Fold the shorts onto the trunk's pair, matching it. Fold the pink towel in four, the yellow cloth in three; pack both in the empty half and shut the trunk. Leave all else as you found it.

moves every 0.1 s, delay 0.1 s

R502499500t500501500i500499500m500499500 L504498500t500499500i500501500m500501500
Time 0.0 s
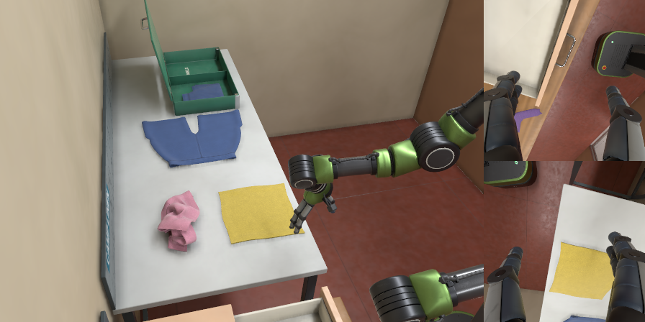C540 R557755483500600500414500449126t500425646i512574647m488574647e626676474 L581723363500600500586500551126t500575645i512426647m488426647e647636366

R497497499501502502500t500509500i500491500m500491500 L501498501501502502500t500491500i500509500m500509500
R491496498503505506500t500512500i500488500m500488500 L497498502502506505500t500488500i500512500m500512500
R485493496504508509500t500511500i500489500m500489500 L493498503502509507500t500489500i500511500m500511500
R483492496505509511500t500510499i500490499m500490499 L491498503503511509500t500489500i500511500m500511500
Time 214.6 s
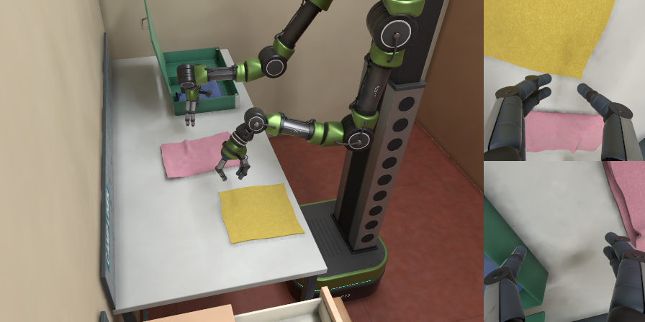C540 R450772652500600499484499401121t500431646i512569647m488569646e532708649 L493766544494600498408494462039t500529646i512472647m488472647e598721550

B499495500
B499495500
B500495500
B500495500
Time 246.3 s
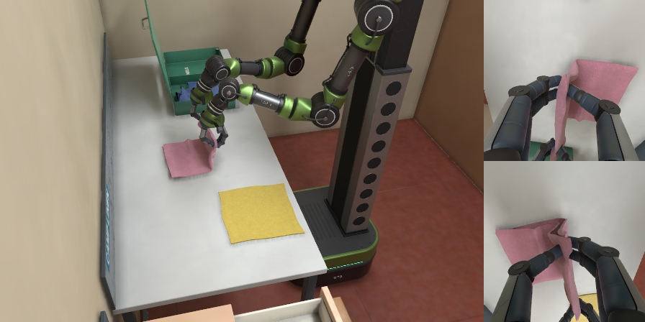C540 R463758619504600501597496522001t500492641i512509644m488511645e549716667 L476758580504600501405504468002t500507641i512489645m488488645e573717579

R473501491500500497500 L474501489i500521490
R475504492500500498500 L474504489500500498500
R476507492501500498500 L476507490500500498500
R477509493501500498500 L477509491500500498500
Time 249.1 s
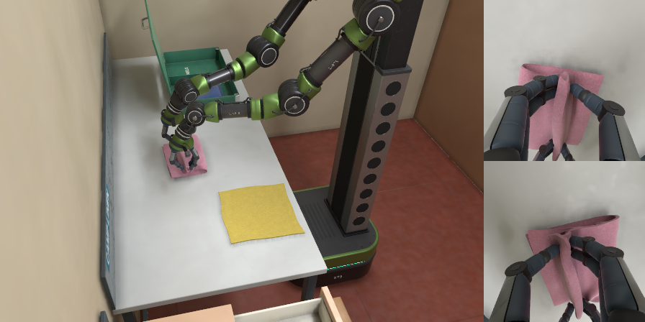C540 R435777610506600501597494522019t500482645i512518646m488518646e522699654 L448777570506600502405506469021t500519645i512482646m488482646e546703576

R498498498498500509500t500495500i500504500m500504500 L498497499498500509500t500505501m500495501
R497497498498500509500t500496500i500505500m500505500 L499498500498500509500t500503500i500496500m500496500
R497497499498500509500t500497500i500505500m500505500 L499497499498500509500t500503500i500496500m500497500
R496497499498500509500 L499498500498500508500i500496500m500497500
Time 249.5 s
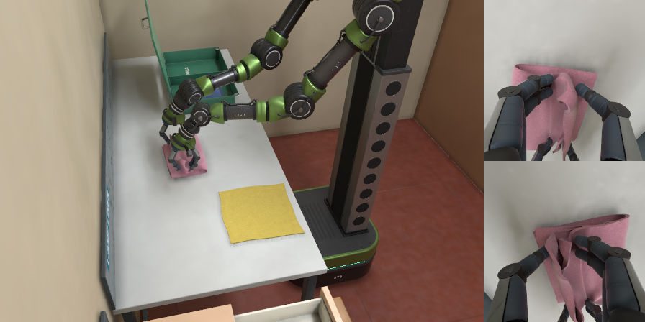C540 R433776609495600499598505521034t500474646i512524646m488524646e526703656 L447777570496600499405496469034t500526646i512475647m488475647e551707576

R497498499498500508500 L498497500498500508500i500497500
R498498499498500506500 L499498500498500506500
hold
hold
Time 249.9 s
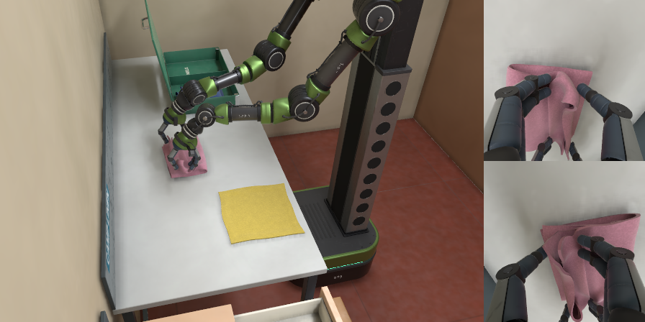C540 R432776609487599497597513521039t500471646i512528646m488528646e529705657 L446776569487599497406487469039t500528646i512472647m488472647e555709577

hold
R501496501499500503500 L501496501499500503500
R502493501499500506500 L500493501499500506500
R503491501498500508500 L500491501498500508500
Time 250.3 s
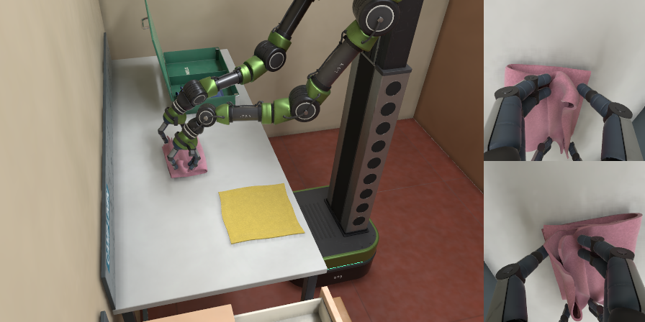C540 R432775609486599497597515521040t500471646i512528646m488528646e530706657 L446776569486599497406486469039t500528646i512472647m488472647e556710577

R502490501498500508500 L498490500498500508500
R500491501498500508500 L497491500498500508500
R496492500498500508500 L494492498498500508500
R493494499498500507500 L491494497498500507500
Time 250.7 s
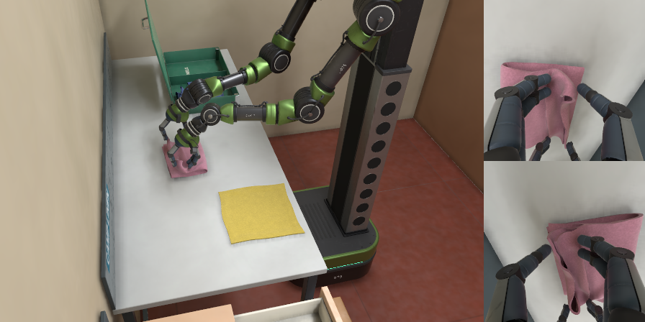C540 R432772609477597495595524521040t500471646i512528646m488528646e535709660 L445773569477597495408477469039t500528646i512472647m488472647e560712577

R490495498498500507500 L490495496498500507500
R489497498498500506500 L490497496499500506500
R488498498499500506500 L490498497499500506500
R489499499499500504500 L490500497499500504500
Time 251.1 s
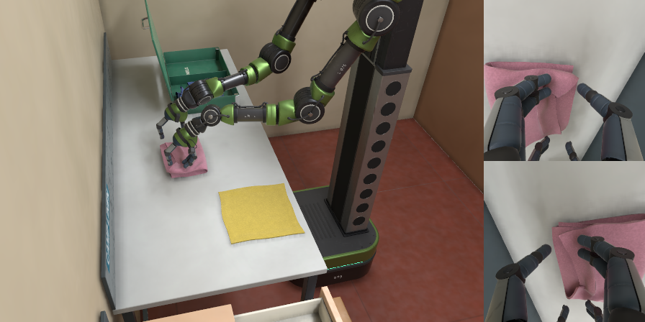C540 R428771608469595493593532520040t500471646i512528646m488528646e536709660 L441771568469595493410469470039t500528646i512472647m488472647e560712577

R489501499499500503500 L490501497499500503500
R489502499499500503500 L490502496499500503500
R490504499 L491504496
R491504499500500502500 L491505496
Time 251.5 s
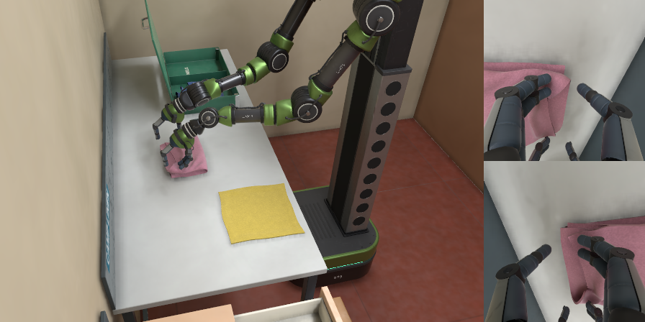C540 R424772608465593491591536520040t500471646i512528646m488528646e533708659 L437772567465593492411464470039t500528646i512472647m488472647e558711577

R491505499 L492505496500500501500
R492505500 L492504497
R493504500 L494504497
R494499499 L494499498500500500500
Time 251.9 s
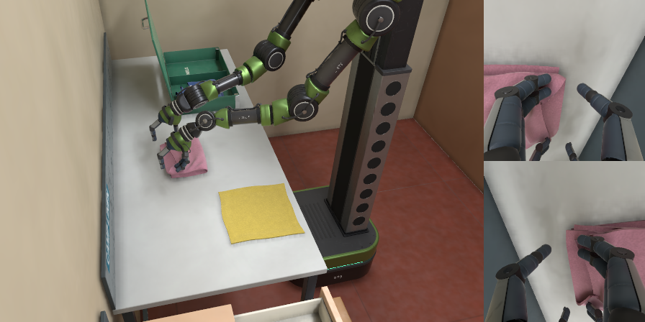C540 R420774607464593492591537520040t500471646i512528646m488528646e529705657 L434774566464593492412464470039t500528646i512472647m488472647e554709576

R496495499500500499500 L495495499500500499500
R497489499500500498500 L497490499500500498500
R499486500501500497500 L499486499501500497500
R501483501501500496500 L501483500501500496500
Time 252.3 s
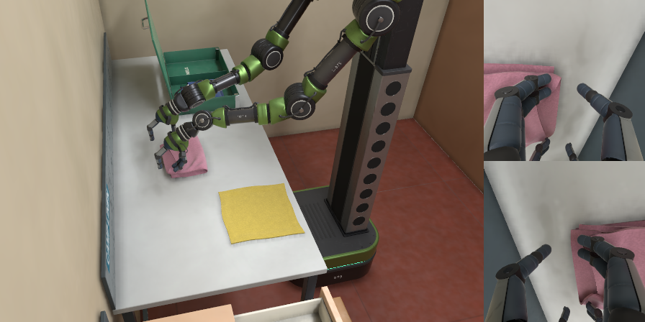C540 R418773607464593492591537520040t500471646i512528646m488528646e527703656 L432773565465593492411464470039t500528646i512472647m488472647e552707576

R502481501501500495500 L502481501501500496500
R505479501501500495500 L504479501501500495500
R506477501501500495500 L506477501501500495500
R508475502501500495500 L508474502501500495500
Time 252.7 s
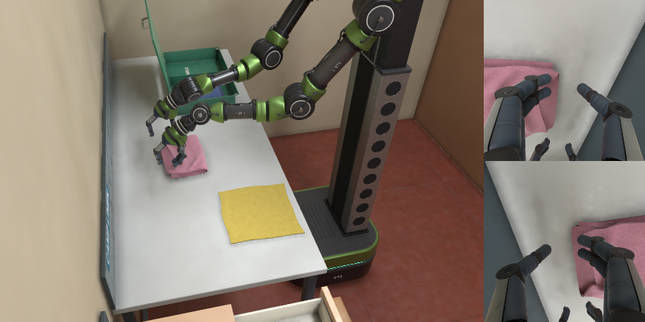C540 R419766607470595493593531520040t500471646i512528646m488528646e527703656 L433766565470595493410470470039t500528646i512472647m488472647e551707576

R509474502501500495500 L509474502501500495500
R507481502 L507481502
R504489501 L504489501
hold
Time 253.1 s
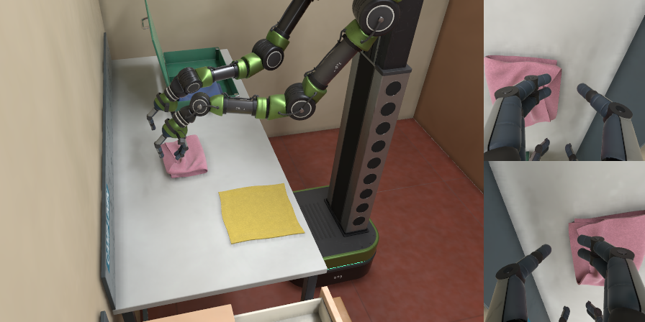C540 R421759608475596494594526520040t500471646i512528646m488528646e528704657 L435759566475597494408474469039t500528646i512472647m488472647e552707576

hold
hold
hold
B500502500
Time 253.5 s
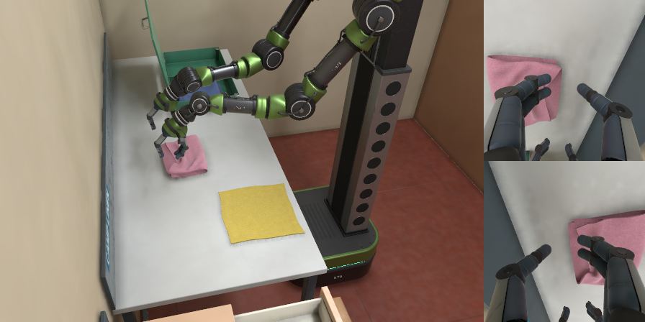C540 R421759608475597494594526520040t500471646i512528646m488528646e528704657 L435759566475597494408475469039t500528646i512472647m488472647e552707576

B499509500
R502499500 B499520500
B498531500
B498540500
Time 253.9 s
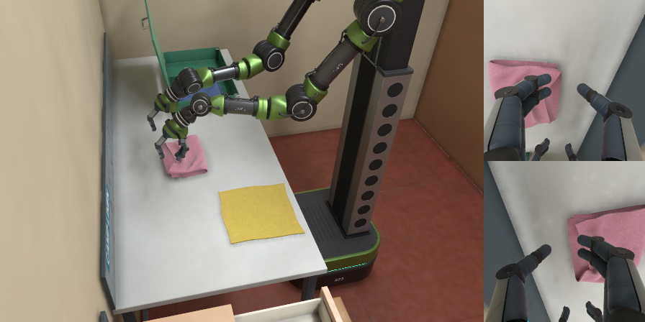C540 R423759604475597493594526520040t500471646i512528646m488528646e529704654 L436758562475597494408475470039t500528646i512472647m488472647e553707573

B497549501
B497556501
B496562500
B496566500
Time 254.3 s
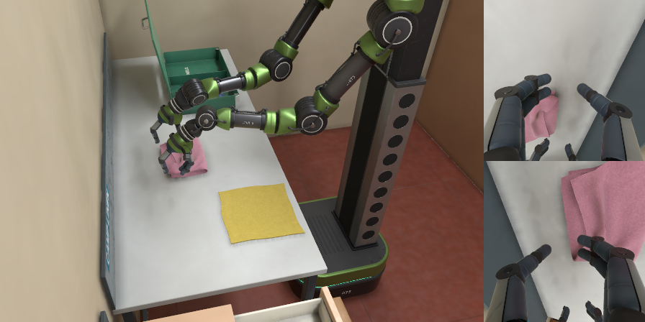C540 R429758583475597494594526521040t500471646i512528646m488528646e535704635 L443759541475597494408475469039t500528646i512472647m488472647e559707554

B496568500
B496569500
B495569500
B495566501
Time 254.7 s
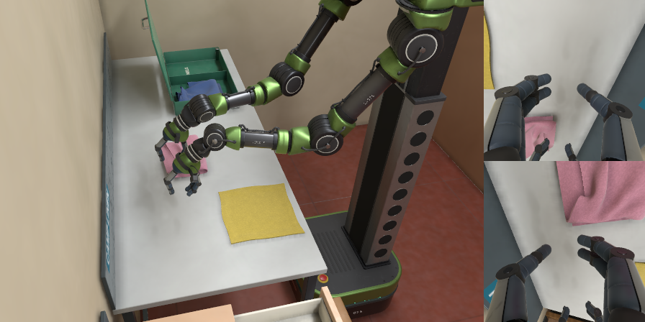C540 R437758556475597494594526521040t500471646i512528646m488528646e543704609 L451759514475597494408475469039t500528646i512472647m488472647e567707528

B496562501
B497556500
B497549500
B498540500
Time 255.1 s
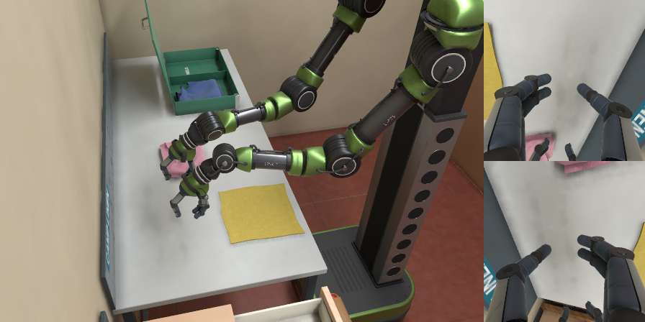C540 R445758531475597494594526521040t500471646i512528646m488528646e551704584 L459759489475597494408475469039t500528646i512472647m488472647e575707503

B498531500
B499520500
L501499503 B499509500
hold
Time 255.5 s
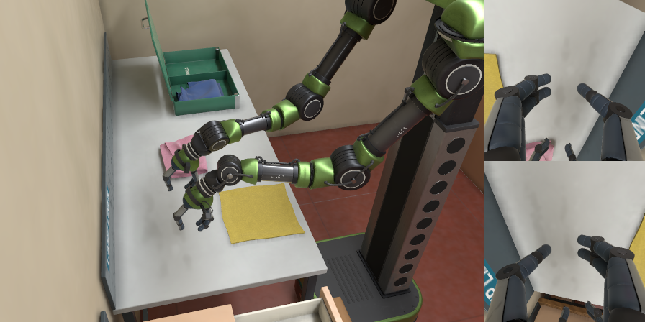C540 R448758521475597494594526521040t500471646i512528646m488528646e555704571 L462759479475597494408475469039t500528646i512472647m488472647e579707490

hold
hold
hold
hold
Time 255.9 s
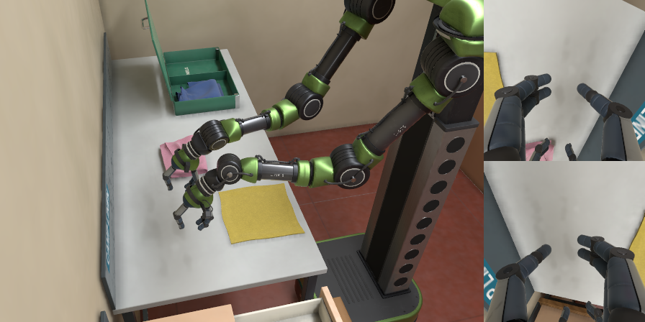C540 R448759522475597494594526521040t500471646i512528646m488528646e555704571 L462759480475597494408475469039t500528646i512472647m488472647e579707490

R506499501500500499500 L506499500500500499500
R510499505501500498500 L510499503501500498500
R515500509501500497500 L514499505501500497500
R517500511501500496500 L517500506501500496500
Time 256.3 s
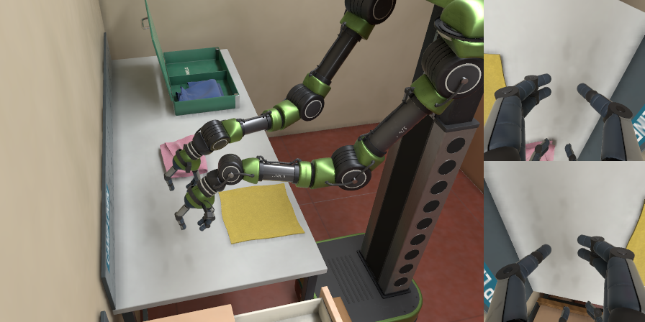C540 R450758521476597494595525521040t500471646i512528646m488528646e556705571 L463759479476597494408476469039t500528646i512472647m488472647e580708490

R521501512501501495500 L520500506501500495500
R522500512501501494500 L522501506501500494500t500501500
R525502513502501493500 L523502507502500494500
R526502513502500493500 L524503507502500493500
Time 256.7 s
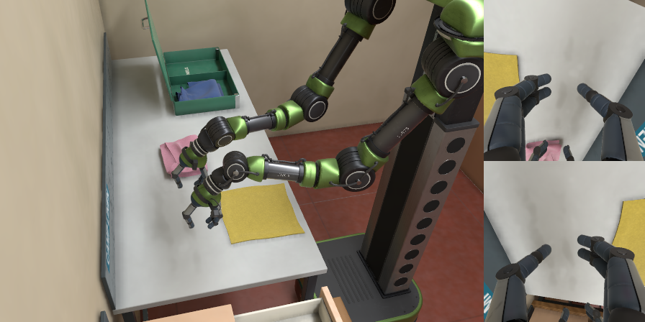C540 R457759526482598495596519520040t500471646i512528646m488528646e560708574 L470759481482598496407482469040t500529646i512472647m488472647e583710490

R527503514502500493500 L525502508502500493500
R527503514502500493500 L526503508502500493500
R528504514502501492500 L526504508502500493500
R528505513502501492500 L525505508502500493500
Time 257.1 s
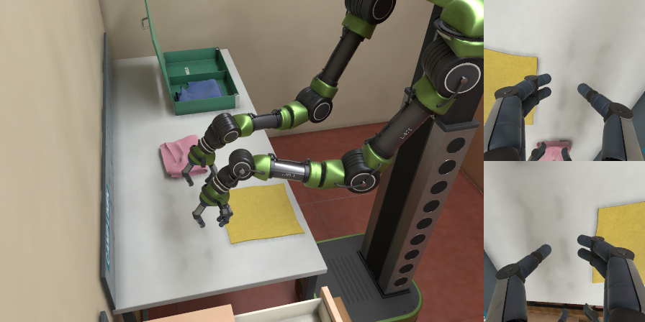C540 R466760530490599498597511520040t500471646i512528646m488528646e564711576 L479760484490599498406490468040t500529646i512472647m488472647e587712490

R527508512502501493500 L525508507501500493500
R526511511502501494500 L523510507501500494500
R525513510501501495500 L522513507501500494500
R524515509501501495500 L521515507501500495500
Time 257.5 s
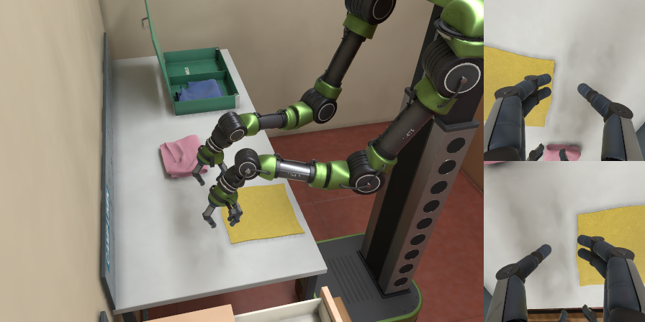C540 R475763534498600500598502519040t500471646i512528646m488528646e569713579 L487763486498600499405498468040t500529646i512472647m488472647e591714491

R522515508501501496500 L519515506501500496500
R520516508501500496500 L517516505501500496500
R517514507501500496500 L514514504501500497500
R514512505501500497500 L512512504501500497500
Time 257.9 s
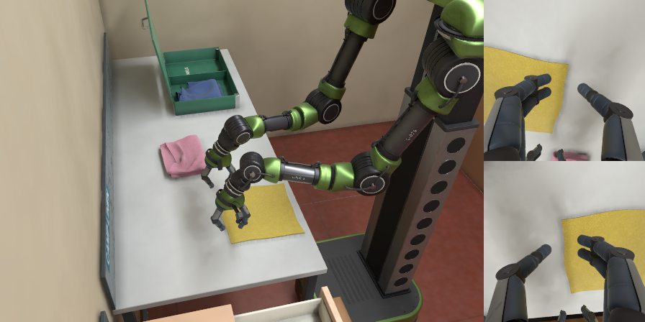C540 R482769537503600501598497519040t500471646i512528646m488528646e574716581 L493769488503600500405503468040t500529646i512472647m488472647e595715491

R509507503 L508507503
hold
hold
hold
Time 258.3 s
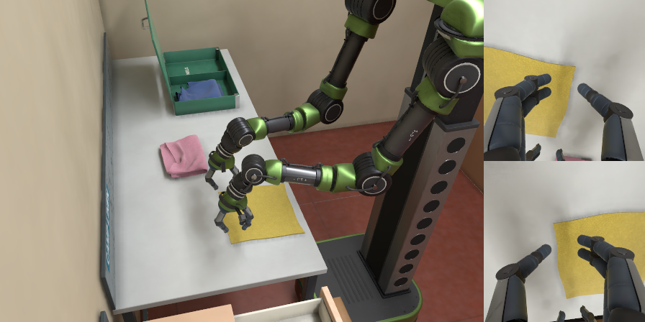C540 R485771538505600501598495518040t500471646i512528646m488528646e576716582 L496771489505600501405505468040t500529646i512472647m488472647e596716491

R501502500 L501502501
R501505501 L501505501
R502509501 L502509502
R502512502 L502512502500501500500
R502513501 L502513502
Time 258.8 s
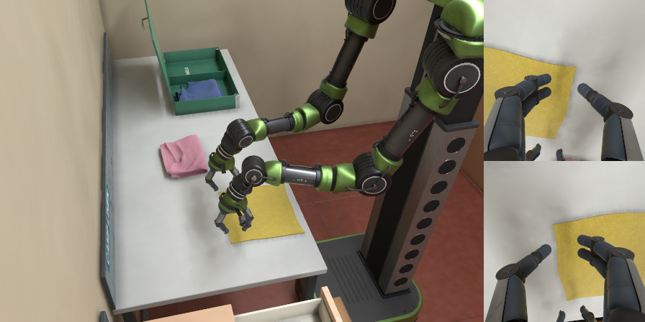C540 R485773538505600501598495518040t500471646i512528646m488528646e576716583 L496773489505600501405505468040t500529646i512472647m488472647e596716491

R502514501 L502514502
R502514501 L502514502500501501500
R502514502 L502513502
R502511502 L502511502
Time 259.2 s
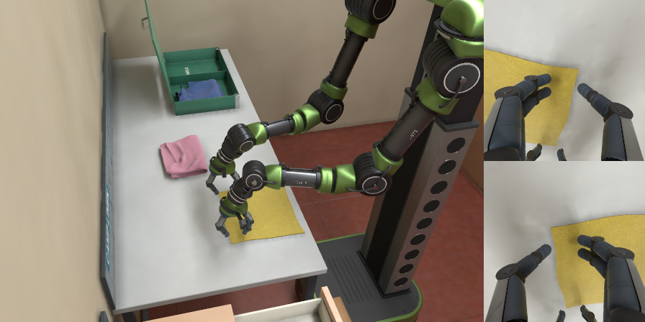C540 R486778538505600501598495518040t500471646i512528646m488528646e576717583 L496778490505600501405505469040t500529646i512472647m488472647e597716492

R502509502 L502509502
R501505501
hold
R501500500 L500500500
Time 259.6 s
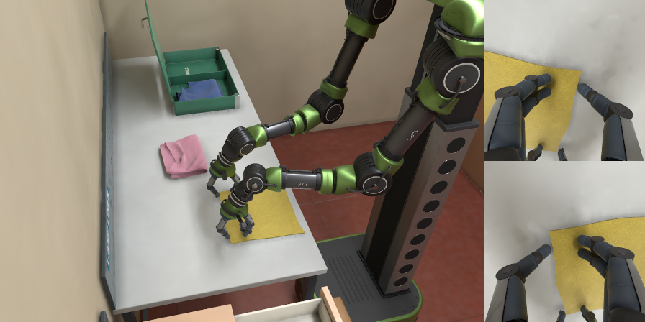C540 R486781539505600501598495518040t500471646i512528646m488528646e576717583 L496781491504600501405504470040t500529646i512472647m488472647e597716492

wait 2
L501499500
R501502500 L501501500
R501505500 L501505500
R501507500 L501507500
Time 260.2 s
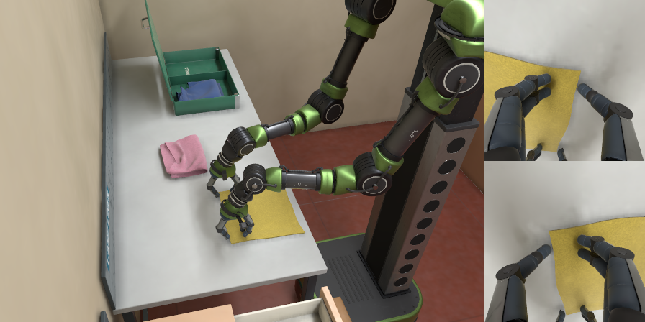C540 R486781538505600501598495518040t500471646i512528646m488528646e576717583 L496782490504600501405504470040t500529646i512472647m488472647e597716492

L501507500
L502505500
Rt500499500
R501502500 L502504500
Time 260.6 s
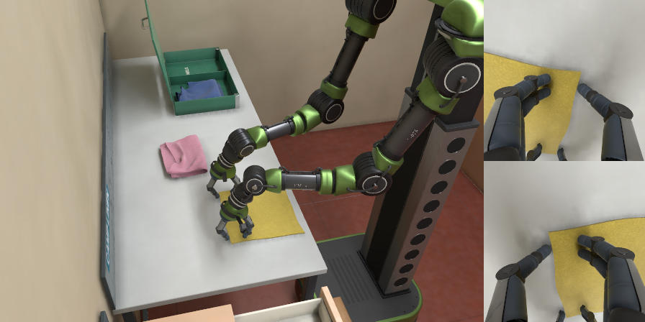C540 R486783538505600501598495518040t500471646i512528646m488528646e576716583 L496783490504600501405504470040t500529646i512471647m488472647e596716492

R501503500i500501501m500501501 Lm500499500
Rt500499500 L502503500t500501500
hold
hold
Rt500498500m500501500
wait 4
Rt500501500i500498500m500499500 Lt500497500i500502500m500502500
R502502501t500506499i500495499m500495499 L502502501500500499500t500492498i500506499m500506499
Rt500513497i500489498m500489498 L503502501t500484495i500512497m500512497
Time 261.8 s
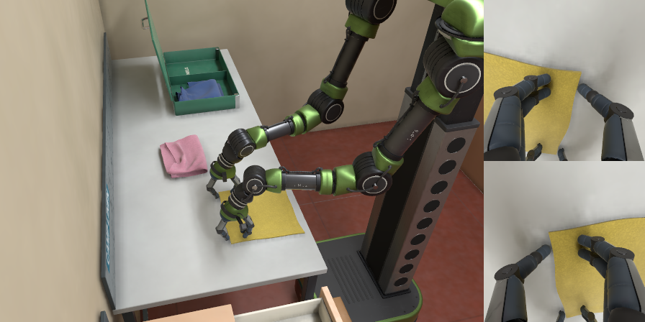C540 R486783538505600501598495518040t500471645i512528647m488528646e576716583 L496783490504600501405504470041t500529645i512471646m488472646e596716492

R503502501500501500500t500522492i500482495m500483495 L503503501t500476491i500519495m500519495
Rt500530486i500475491m500475491 L503502500t500478491i500519494m500519494
R503501501t500520491i500481494m500482494 L503501500t500487496i500513497m500512497
R503500501t500508498i500491498m500490498 L503501500t500497501i500506500m500506500
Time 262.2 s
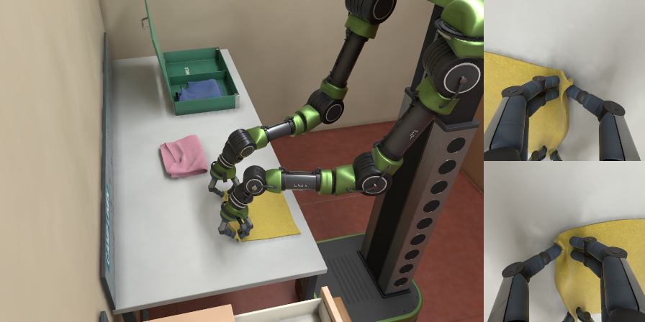C540 R486783539505600501598495518004t500491638i512512642m488513642e576717583 L497784491505600501405505470004t500508638i512487642m488487643e597716492

R503501501t500502502i500496501m500495501 Lt500501502i500502501m500502501
R503502501t500500503i500499501m500498501 L503502501t500502503i500501501m500501501
R503503501t500498503i500500501m500499501 L503503501t500503503i500500501m500500501
Rt500498502i500500501 L504503501i500499501m500499501
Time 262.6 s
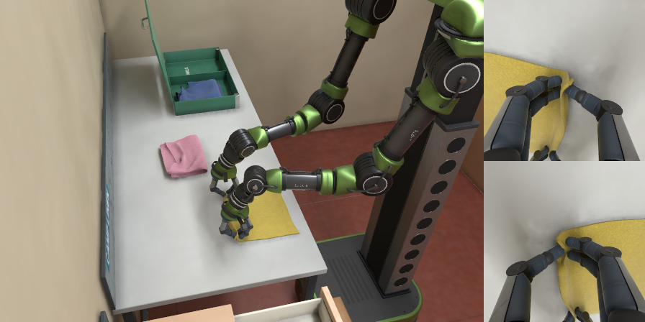C540 R487783539505600501598495518002t500491641i512510644m488511644e577717583 L497784491505600501405505470005t500510641i512488644m488488644e597716492

R504503501t500497502i500501501m500500501 Lt500501502i500498502
Rt500499501i500500501m500499500 Lt500497499i500500501m500500501
R504503501 L503503500
Rt500505499i500496499m500496499 L504503501t500492497i500504499m500505499
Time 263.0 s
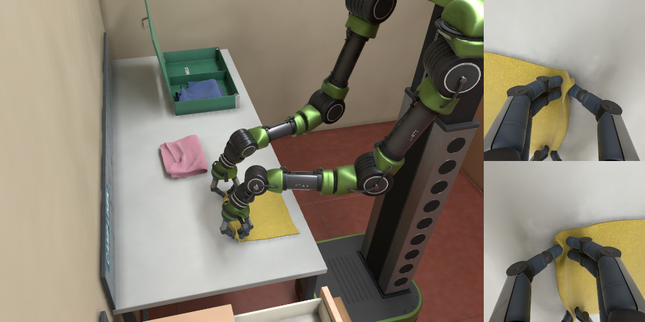C540 R487783539504600501598495518005t500489642i512511644m488511645e577717583 L498783491504600501405505470006t500513644i512489644m488489644e597716492

R504503501500500499500t500510496i500492497m500492497 Lt500490496i500506499m500506499
Rt500518491i500486494m500486494 L504503501t500483492i500511496m500511496
R504502501t500518490i500485493m500484493 Lt500480489i500514494m500514494
R504502501t500521487i500482491m500481491 L504502500t500475485i500517492m500517492
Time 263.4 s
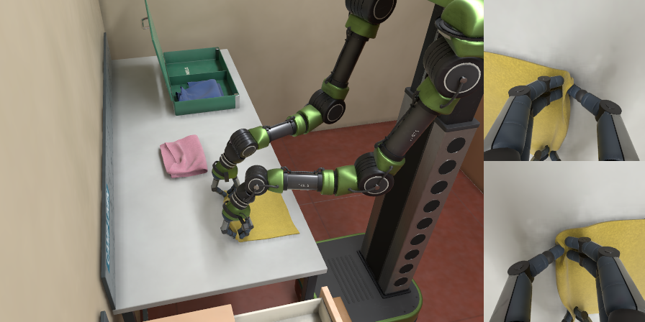C540 R488783539505600501598495518001t500491642i512509644m488510644e577717583 L498784491505600501405505470003t500511643i512491644m488492644e598716492

R504503501t500522487i500482491m500481491 L504502500t500475485i500518492m500518492
Ri500482491m500481491 L504503500t500475485
R504503501 L504503501m500517492
hold
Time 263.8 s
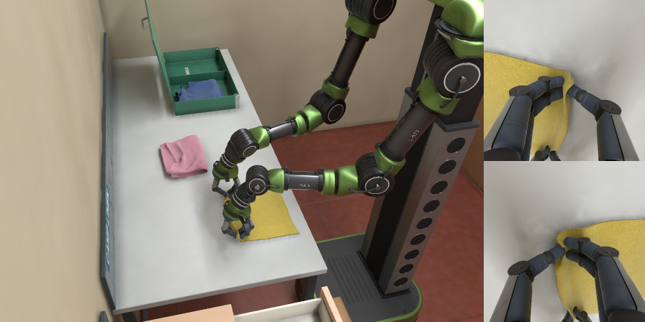C540 R488783539505600501598495518000t500492641i512508644m488509644e578717584 L499784491505600501405505470001t500510643i512492643m488493643e599717492

Rt500522487i500482491
R502502501
hold
R502503501
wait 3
R502499501500500501500 L503500500500501501500
R503496501499500503500 L504496500500501502500
